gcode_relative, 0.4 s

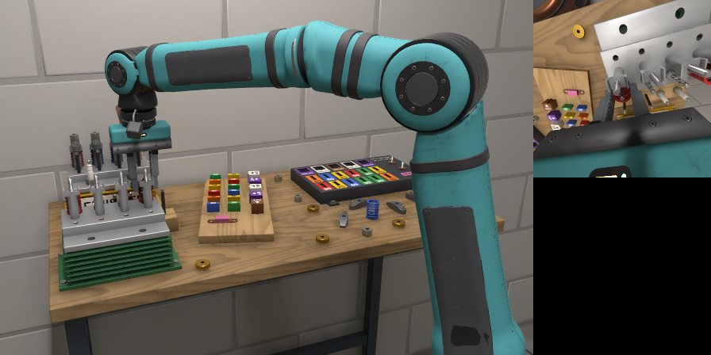R 655 335 145, 0 0 -100, 15 99 0, 28. Base. Camera -335 613 531, 82 -46 -35, -49 -87 0

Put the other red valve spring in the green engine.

G91 G1 X0.0 Y0.0 Z0.0 A0.0 B0.0 C0.0 S0.4
